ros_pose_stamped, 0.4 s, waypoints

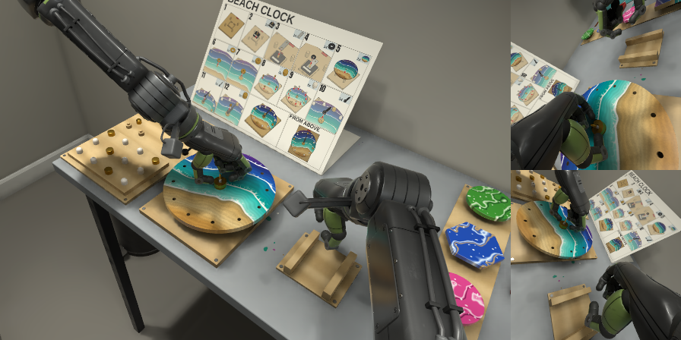R 553 -126 78, 0 0 -100, 50 86 0, 10, tips 17 29 106, 17 65 107, 6 43 74, -10 40 66, -22 39 60. L 498 95 41, 0 1 -100, -90 43 1, 15, tips 17 -26 106, 17 -68 108, 6 -44 74, -10 -40 66, -21 -39 59. Base. Camera 204 -349 571, 48 56 -68, 79 -61 6
right_pose: {position: {x: 0.5531, y: -0.1255, z: 0.0780}, orientation: {x: -0.261, y: -0.965, z: -0.001, w: 0.001}}
right_gripper: {position: 0.0105}
right_thumb: {thumb_x: 0.0174, thumb_y: 0.0290, thumb_z: 0.1061}
right_index: {index_x: 0.0175, index_y: 0.0654, index_z: 0.1073}
right_middle: {middle_x: 0.0060, middle_y: 0.0434, middle_z: 0.0742}
right_ring: {ring_x: -0.0101, ring_y: 0.0397, ring_z: 0.0658}
right_little: {little_x: -0.0215, little_y: 0.0394, little_z: 0.0595}
left_pose: {position: {x: 0.4985, y: 0.0945, z: 0.0408}, orientation: {x: -0.535, y: 0.845, z: 0.005, w: 0.002}}
left_gripper: {position: 0.0150}
left_thumb: {thumb_x: 0.0173, thumb_y: -0.0258, thumb_z: 0.1063}
left_index: {index_x: 0.0174, index_y: -0.0681, index_z: 0.1080}
left_middle: {middle_x: 0.0063, middle_y: -0.0435, middle_z: 0.0737}
left_ring: {ring_x: -0.0100, ring_y: -0.0404, ring_z: 0.0658}
left_little: {little_x: -0.0212, little_y: -0.0393, little_z: 0.0593}
base: {forward: 0.0000, left: 0.0000, turn_left: 0.000}

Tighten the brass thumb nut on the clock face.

right_pose: {position: {x: 0.5532, y: -0.1258, z: 0.0781}, orientation: {x: -0.261, y: -0.965, z: 0.000, w: 0.001}}
right_gripper: {position: 0.0106}
right_thumb: {thumb_x: 0.0176, thumb_y: 0.0281, thumb_z: 0.1060}
right_index: {index_x: 0.0170, index_y: 0.0654, index_z: 0.1072}
right_middle: {middle_x: 0.0059, middle_y: 0.0435, middle_z: 0.0750}
right_ring: {ring_x: -0.0101, ring_y: 0.0398, ring_z: 0.0653}
right_little: {little_x: -0.0207, little_y: 0.0387, little_z: 0.0593}
left_pose: {position: {x: 0.4967, y: 0.0951, z: 0.0402}, orientation: {x: -0.774, y: 0.633, z: 0.003, w: 0.002}}
left_gripper: {position: 0.0127}
left_thumb: {thumb_x: 0.0181, thumb_y: -0.0258, thumb_z: 0.1064}
left_index: {index_x: 0.0174, index_y: -0.0631, index_z: 0.1080}
left_middle: {middle_x: 0.0063, middle_y: -0.0433, middle_z: 0.0729}
left_little: {little_x: -0.0209, little_y: -0.0394, little_z: 0.0595}
